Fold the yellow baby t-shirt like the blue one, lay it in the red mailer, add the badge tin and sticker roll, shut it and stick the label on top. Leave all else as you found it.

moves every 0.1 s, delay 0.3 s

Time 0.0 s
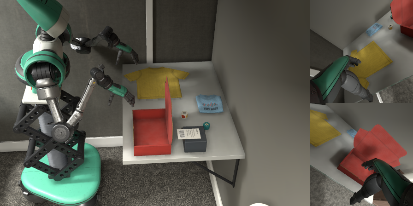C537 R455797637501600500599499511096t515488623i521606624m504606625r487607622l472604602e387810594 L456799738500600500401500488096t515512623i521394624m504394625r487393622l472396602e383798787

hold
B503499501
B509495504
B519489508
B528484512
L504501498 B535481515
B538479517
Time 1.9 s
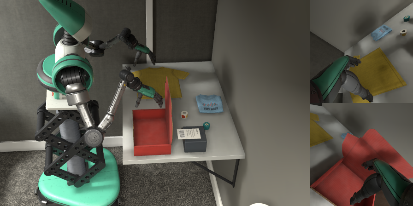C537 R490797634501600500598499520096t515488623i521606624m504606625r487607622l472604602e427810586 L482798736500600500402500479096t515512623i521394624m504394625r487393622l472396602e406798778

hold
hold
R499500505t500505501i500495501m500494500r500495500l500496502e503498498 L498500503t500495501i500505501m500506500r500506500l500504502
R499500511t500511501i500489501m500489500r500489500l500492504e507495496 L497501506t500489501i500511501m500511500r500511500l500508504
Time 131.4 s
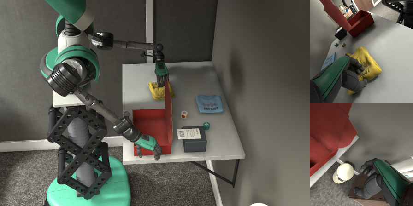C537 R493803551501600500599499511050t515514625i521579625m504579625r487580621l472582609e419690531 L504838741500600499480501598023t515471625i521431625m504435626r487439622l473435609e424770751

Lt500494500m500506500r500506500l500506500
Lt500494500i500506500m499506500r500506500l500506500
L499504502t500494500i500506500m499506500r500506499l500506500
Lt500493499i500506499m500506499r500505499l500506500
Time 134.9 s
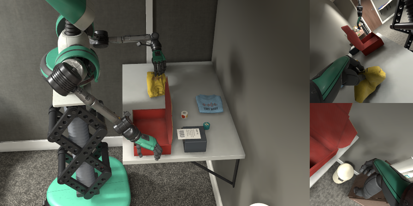C537 R493803551501600500599499511050t515514625i521579625m504579625r487580621l472582609e419690531 L500812731505596471482529594000t515456624i524443626m503448627r487453621l473451610e416770756

L493484484493501499500
L494485483495501499500e494500501
L494486483497501500500
L494486482497500500500
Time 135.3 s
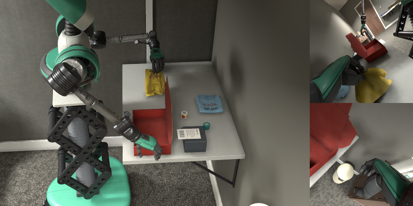C537 R493803551501600500599499511050t515514625i521579625m504579625r487580621l472582609e419690531 L498804725507592462483538591000t515456624i524443626m503447627r487453621l473451610e412771757

L494487481
L494486480498501500500
L493487480498501500500
L493488479497501500500
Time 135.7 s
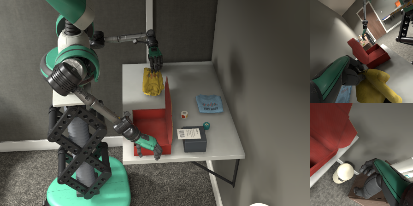C537 R493803551501600500599499511050t515514625i521579625m504579625r487580621l472582609e419690531 L495798718507590457485543589000t515456624i524443626m503447627r487453621l473451610e410772757

L494488479
L494489479498501499500
L494490479498501500500
L494492480498501500500
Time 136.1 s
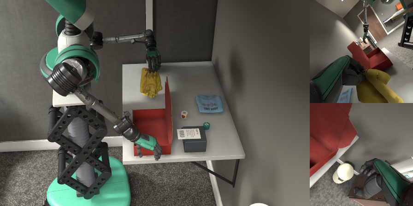C537 R493803551501600500599499511050t515514625i521579625m504579625r487580621l472582609e419690531 L493793708507589454486546588000t515456624i524443626m503447627r487453621l473451610e408773756

L495493482498501500500
L495495485
L496496487498500500500
L497497490
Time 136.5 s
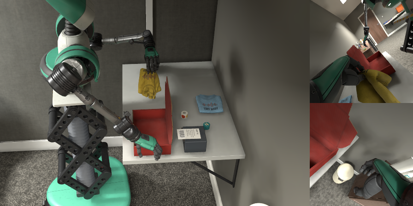C537 R493803551501600500599499511050t515514625i521579625m504579625r487580621l472582609e419690531 L490789700507588452487548587000t515456624i524443626m503447627r487453621l473451610e407774755

L498498493
L499498496
hold
hold
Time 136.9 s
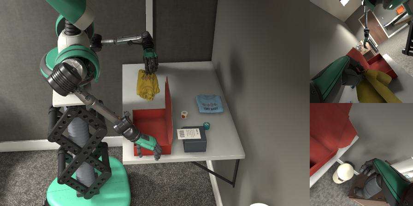C537 R493803551501600500599499511050t515514625i521579625m504579625r487580621l472582609e419690531 L489788695507587451487550586000t515456624i524443626m503447627r487453621l473451610e407775754

hold
hold
hold
hold
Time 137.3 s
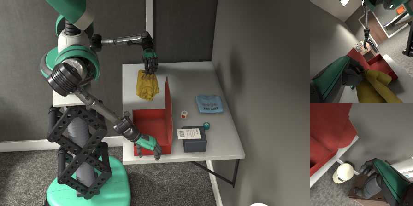C537 R493803551501600500599499511050t515514625i521579625m504579625r487580621l472582609e419690531 L489787694507587451487550586000t515456624i524443626m503447627r487453621l473451610e407775754

hold
hold
hold
hold
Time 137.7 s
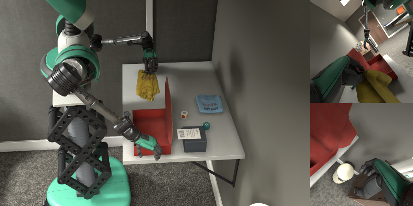C537 R493803551501600500599499511050t515514625i521579625m504579625r487580621l472582609e419690531 L489787694507587451487550586000t515456624i524443626m503447627r487453621l473451610e407775754

hold
hold
hold
hold
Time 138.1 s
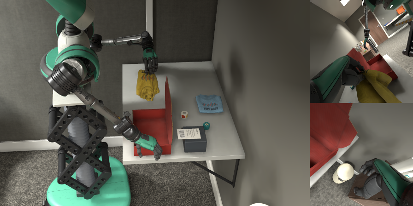C537 R493803551501600500599499511050t515514625i521579625m504579625r487580621l472582609e419690531 L489787694507587451487550586000t515456624i524443626m503447627r487453621l473451610e407775754

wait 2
L500499498501501500500
L500497495502501500500
L500495491503500500500
L500493488504500500500
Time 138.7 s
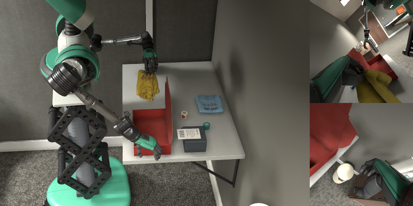C537 R493803551501600500599499511050t515514625i521579625m504579625r487580621l472582609e419690531 L489787694507587451487550586000t515456624i524443626m503447627r487453621l473451610e407775754

L500492485505501500500
L501491482506501500500
L501490479507501500500
L501489477508501501500
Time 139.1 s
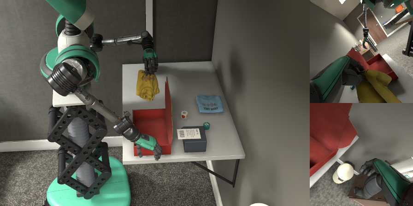C537 R493803551501600500599499511050t515514625i521579625m504579625r487580621l472582609e419690531 L489785690506589455488545588000t515456624i524443626m503447627r487453621l473451610e410774754

L500489475508501501500
L501490474509501501500
L501492474509501500500
L501494474509501500500
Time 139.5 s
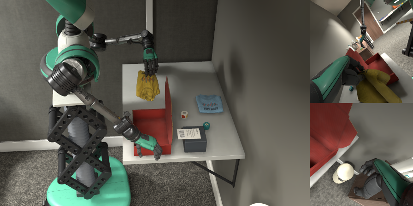C537 R493803551501600500599499511050t515514625i521579625m504579625r487580621l472582609e419690531 L489782683505593463489537592000t515456624i524443626m503447627r487453621l473451610e415773753

L501496473508501500500
L501497473508501501500
L501499473508501501500
L501499473508501500500
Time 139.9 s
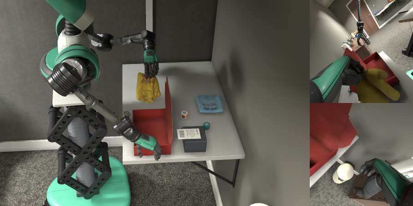C537 R493803551501600500599499511050t515514625i521579625m504579625r487580621l472582609e419690531 L490779671503597477490523597000t515456624i524443626m503447627r487453621l473451610e427771748

L501500473507501500500
L501500473507500500500
L502500472507500500500
L502500472507501500500
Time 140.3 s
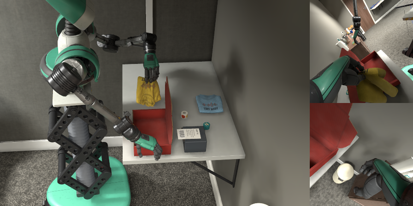C537 R493803551501600500599499511050t515514625i521579625m504579625r487580621l472582609e419690531 L490779662502599486491514599000t515456624i524443626m503448627r487453621l473451610e435770743

L502500472508501500500
L502500472508501500500
L501500473507501500500
L501501473507500501500
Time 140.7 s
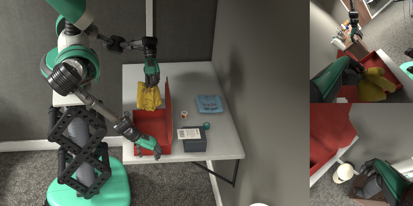C537 R493803551501600500599499511050t515514625i521579625m504579625r487580621l472582609e419690531 L491779650501600498492502600000t515456624i524443626m503448627r487453621l473451610e446767732

L501501473507500500500
L501502473507501500500
L502503473506501500500
L502504474506500500500
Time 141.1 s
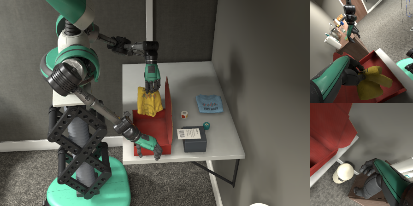C537 R493803551501600500599499511050t515514625i521579625m504579625r487580621l472582609e419690531 L492780640500600508492492599000t515456624i524443626m503448627r487453621l473451610e451764724

L501505475505500500500
L501507477504500500500e509487481
L501508479504500500500e510483486
L501508482503500500500e510481489
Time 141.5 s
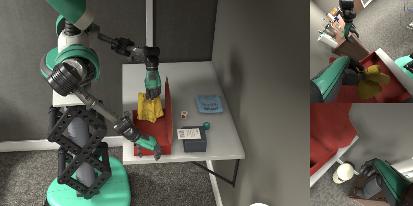C537 R493803551501600500599499511050t515514625i521579625m504579625r487580621l472582609e419690531 L493781629499599517493483598000t515456624i524443626m503448627r487453621l473451610e456760712

L501507485502500500500e507485489
L501505487502500500500e504489490
L500504490e504491491
L500503493501500500500e503492494
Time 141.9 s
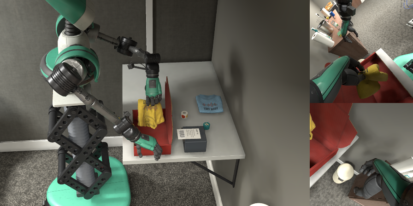C537 R493803551501600500599499511050t515514625i521579625m504579625r487580621l472582609e419690531 L493784620499597523494477597000t515456624i524443626m503448627r487453621l473451610e461752704

hold
L500500499
hold
L500500500
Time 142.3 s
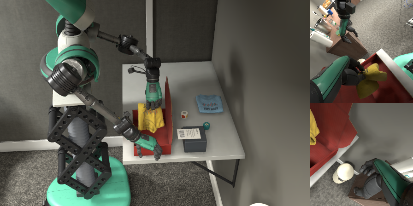C537 R493803551501600500599499511050t515514625i521579625m504579625r487580621l472582609e419690531 L494786616498597526494474596000t515456624i524443626m503448627r487453621l473451610e462749702

hold
hold
hold
hold
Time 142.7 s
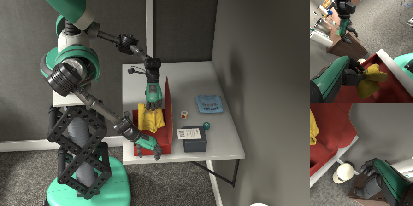C537 R493803551501600500599499511050t515514625i521579625m504579625r487580621l472582609e419690531 L494786616498597525494475596000t515456624i524443626m503448627r487453621l473451610e462749702

hold
hold
hold
hold
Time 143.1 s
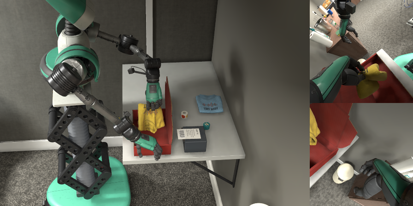C537 R493803551501600500599499511050t515514625i521579625m504579625r487580621l472582609e419690531 L494786616498597525494475596000t515456624i524443626m503448627r487453621l473451610e462749702

hold
hold
hold
hold
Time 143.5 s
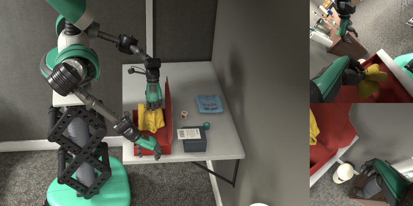C537 R493803551501600500599499511050t515514625i521579625m504579625r487580621l472582609e419690531 L494786616498597525494475596000t515456624i524443626m503448627r487453621l473451610e462749702

hold
hold
L500500498501501500500
L501501496501502500500e503493497
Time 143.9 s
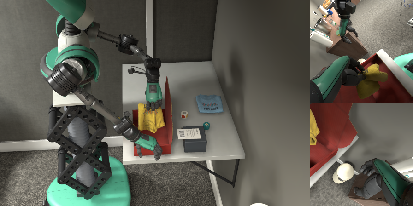C537 R493803551501600500599499511050t515514625i521579625m504579625r487580621l472582609e419690531 L494786616498597525494475596000t515456624i524443626m503448627r487453621l473451610e462749702

L502503493500503500500e504490495
L503504491500504500500e503490492
L503505489500506500500e501492489
L503507489500507500500e501493487
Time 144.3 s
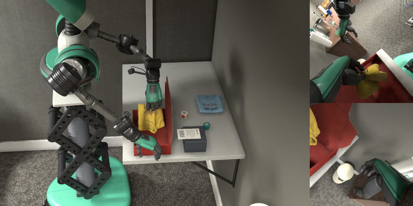C537 R493803551501600500599499511050t515514625i521579625m504579625r487580621l472582609e419690531 L494787615499597526495474596000t515456624i524443626m503448627r487453621l473451610e462748701

L502509489500507500500e500495488
L503509490500507500500e499495488
L503509492500507499500e499496489
L502510494500507500500e499496491
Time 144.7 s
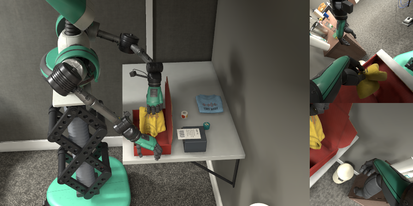C537 R493803551501600500599499511050t515514625i521579625m504579625r487580621l472582609e419690531 L495789611501596526502474596000t515456624i524443626m503448627r487453621l473451610e463744697

L501512496499508500500e499499494
L502512497497508500500e499501497
L501513498496508501500e499502498
L501514499496508501500e499502498
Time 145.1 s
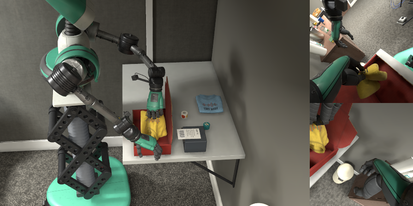C537 R493803551501600500599499511050t515514625i521579625m504579625r487580621l472582609e419690531 L496793608503596526512473596000t515456624i524443626m503448627r487453621l473451610e463743692

L500514501496506501500e500504501
L499512502496504501500e500505506
L498511505495502501500e500508511
L497511507494501502500
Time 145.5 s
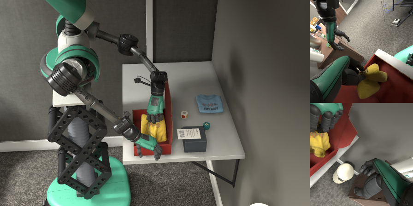C537 R493803551501600500599499511050t515514625i521579625m504579625r487580621l472582609e419690531 L497799606505598522523478595000t515456624i524443626m503448627r487453621l473451610e463743691

L496509508494500502500
L495508508495500502500
L496505507
L497504505498500501500
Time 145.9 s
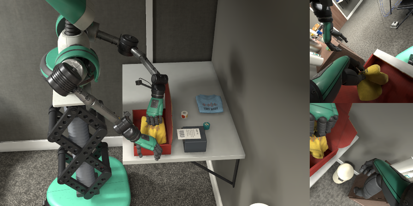C537 R493803551501600500599499511050t515514625i521579625m504579625r487580621l472582609e419690531 L497803608504599514527485595000t515456624i524443626m503448627r487453621l473451610e462746694

hold
hold
hold
hold
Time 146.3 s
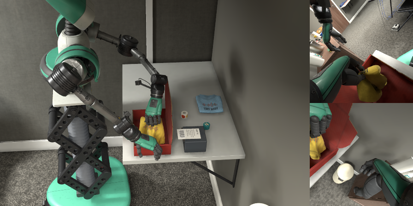C537 R493803551501600500599499511050t515514625i521579625m504579625r487580621l472582609e419690531 L495806610502600509527491596000t515456624i524443626m503448627r487453621l473451610e461750700

hold
hold
hold
hold
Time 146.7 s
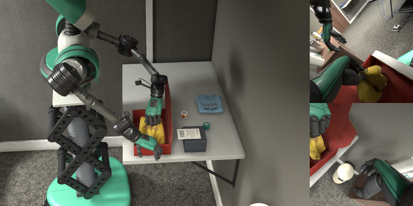C537 R493803551501600500599499511050t515514625i521579625m504579625r487580621l472582609e419690531 L495806610502600509527491596000t515456624i524443626m503448627r487453621l473451610e461750700

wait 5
L499501502499500500500
L499502503498499500500
L499504505497498500500
L499505506497498501500
L497506507496498501500
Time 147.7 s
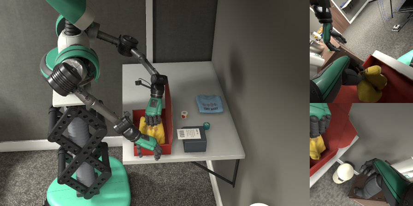C537 R493803551501600500599499511050t515514625i521579625m504579625r487580621l472582609e419690531 L495806610502600509527491596000t515456624i524443626m503448627r487453621l473451610e461750700

L497506508495498501500
L497508510494497502500
L497509511494497502500
L498510512493496502500
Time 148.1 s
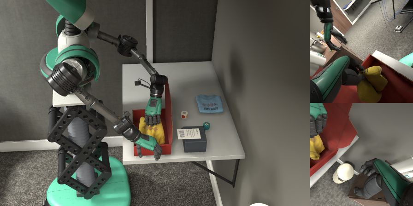C537 R493803551501600500599499511050t515514625i521579625m504579625r487580621l472582609e419690531 L494809612502600504525496597000t515456624i524443626m503448627r487453621l473451610e460753705

L498509512493496501500
L498510513495496501500
L498509512496496501500
L498509511497496501500
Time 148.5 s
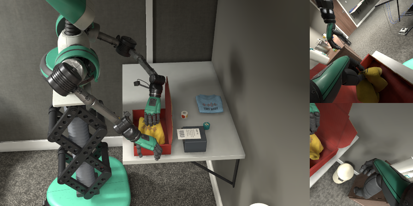C537 R493803551501600500599499511050t515514625i521579625m504579625r487580621l472582609e419690531 L493812616500600495520505598000t515456624i524443626m503448627r487453621l473451610e458758712

L499509511498496501500
L499509511499496500500
L500509512499496500500e496502513
L499509512499496500500
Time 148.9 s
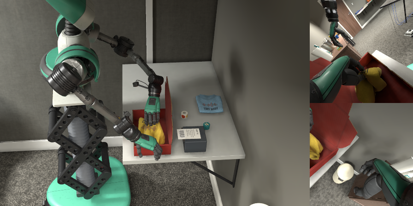C537 R493803551501600500599499511050t515514625i521579625m504579625r487580621l472582609e419690531 L492816621499599489514511598000t515456624i524443626m503448627r487453621l473451610e454762719

L500509512499496500500
L499509511499496500500
L499509512500496501500
L500509512500496501500
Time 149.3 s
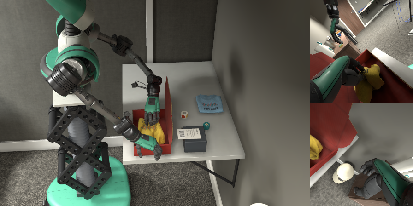C537 R493803551501600500599499511050t515514625i521579625m504579625r487580621l472582609e419690531 L492820626500599487508513599000t515456624i524443626m503448627r487453621l473451610e452763724

L500508511501496500500
L500509511503496500500
L499509511504497500500
L500509511505497500500
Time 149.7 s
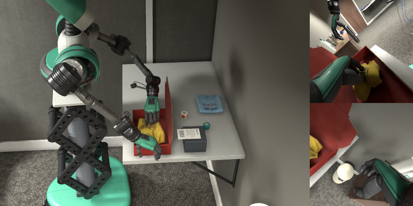C537 R493803551501600500599499511050t515514625i521579625m504579625r487580621l472582609e419690531 L492824631500599487502513599000t515455624i524443626m503447627r487453621l473451610e449765729

L500508511505497500500
L500508510505497500500
L499507508504498500500
L499506507503498500500
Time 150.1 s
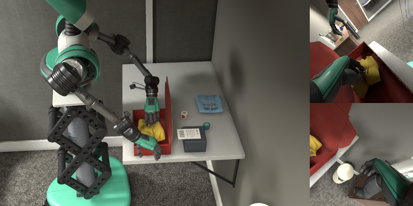C537 R493803551501600500599499511050t515514625i521579625m504579625r487580621l472582609e419690531 L492827635500600492498508600000t515455624i524443626m503448627r487453621l473451610e448765731

L500504506503498500500
L500503505
L500502503502499500500
L500502502
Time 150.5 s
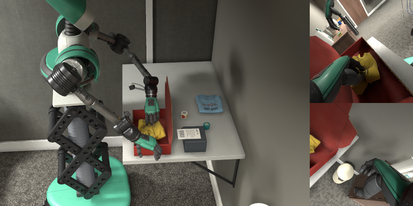C537 R493803551501600500599499511050t515514625i521579625m504579625r487580621l472582609e419690531 L492830639500600497494503600000t515456624i524443626m503448627r487453621l473451610e448764732

hold
hold
hold
hold
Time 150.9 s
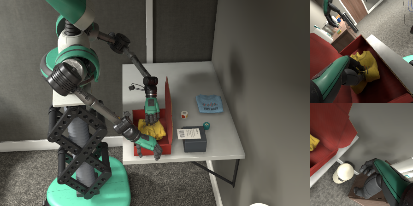C537 R493803551501600500599499511050t515514625i521579625m504579625r487580621l472582609e419690531 L492831640500600500493500600000t515456624i524443626m503448627r487453621l473451610e448764732

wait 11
L500502502
L500505503
L500508503
L500509503
L499508503
L499507503
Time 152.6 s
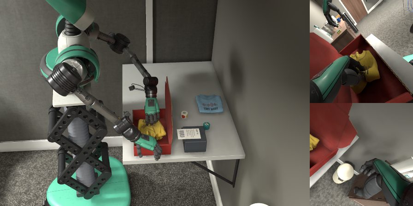C537 R493803551501600500599499511050t515514625i521579625m504579625r487580621l472582609e419690531 L492832641500600500493500600000t515456624i524443626m503448627r487453621l473451610e447764732

hold
L500502501
hold
hold
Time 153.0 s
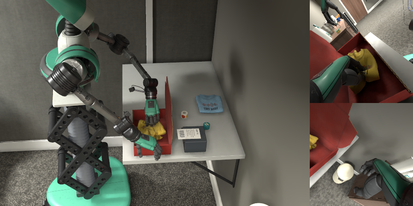C537 R493803551501600500599499511050t515514625i521579625m504579625r487580621l472582609e419690531 L491836642500600500493500600000t515456624i524443626m503448627r487453621l473451610e446766732

Lt506463478i496520490m502514492r500499500
L501500499t504476487i497512494m502506495r500494501l499495500
Lt500502498i498498499m499493498r500486501l498488501
L500500498t497519500i498490499m497486498r500482501l499480501
Lt498522501i498489500m499486499r500488500l500486500
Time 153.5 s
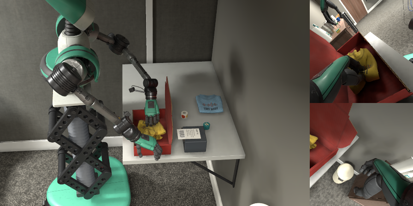C537 R493803551501600500599499511050t515514625i521579625m504579625r487580621l472582609e419690531 L491836642500600500493500600000t517455624i523442626m508446627r487452621l473451610e446766732

L500500498t499519501i499489500m499487500r500491499l501494499
Lt500507500i500493500m499491500r500495499l501495499
L500499499t500501500r500496500
L500498499i500498501
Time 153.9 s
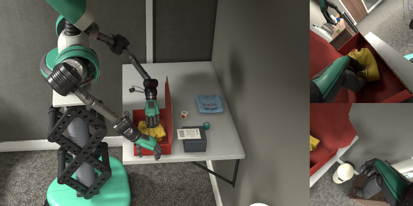C537 R493803551501600500599499511050t515514625i521579625m504579625r487580621l472582609e419690531 L492836642500600500493500600025t515473624i521432625m504433625r487435622l472432610e446766732

L500498498499501500500m500499501
L500496498i500501501m500501501
L500495498500500500500i500502500m500504500
L500491499i500503500
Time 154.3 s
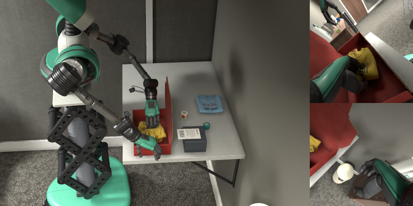C537 R493803551501600500599499511050t515514625i521579625m504579625r487580621l472582609e419690531 L492836641500600500493500600035t515476624i521427625m504426625r487430622l472428610e447766732

L500488499
L501486499m500501500e504491503
L500485499
L500485500
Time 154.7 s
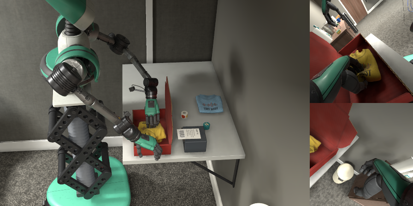C537 R493803551501600500599499511050t515514625i521579625m504579625r487580621l472582609e419690531 L492833641500600500493500600032t515476624i521430626m504430625r487430622l472428610e447765732

L500486501
L500486501
L500485500
L499483500
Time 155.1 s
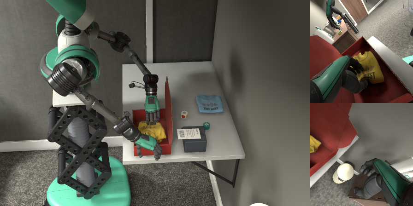C537 R493803551501600500599499511050t515514625i521579625m504579625r487580621l472582609e419690531 L492827640500600500493500600031t515476624i521430626m504430625r487430622l472428610e448762733

L499482501
L499482501
L500482501
L499481501
